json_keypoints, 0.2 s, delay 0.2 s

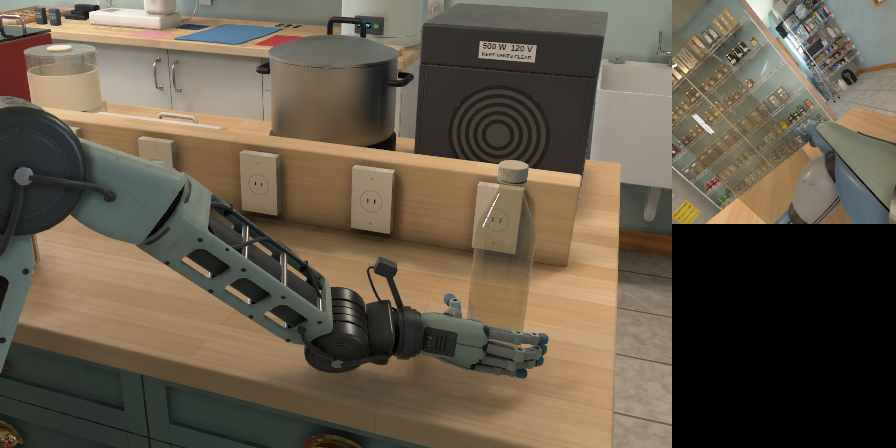R 747 469 61, 46 88 -12, 89 -46 1, 81, tips 13 -31 89, 18 110 90, 4 110 91, -10 111 88, -26 105 70. Camera 822 -359 550, -31 86 -41, 94 35 1
{"arm": {"points": [692.8, 363.1, 75.9, 702.7, 492.0, 61.0, 792.1, 445.9, 61.5], "thumb": [12.8, -31.2, 88.9], "index": [17.7, 110.2, 90.1], "middle": [3.7, 110.4, 90.7], "ring": [-10.5, 111.1, 87.9], "little": [-25.7, 105.0, 70.0]}}

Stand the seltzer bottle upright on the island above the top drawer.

{"arm": {"points": [664.9, 307.4, 88.7, 674.8, 436.3, 73.8, 764.2, 390.2, 74.4], "thumb": [12.1, -31.7, 88.2], "index": [17.7, 110.6, 89.5], "ring": [-10.4, 111.3, 87.8], "little": [-25.7, 105.9, 69.5]}}
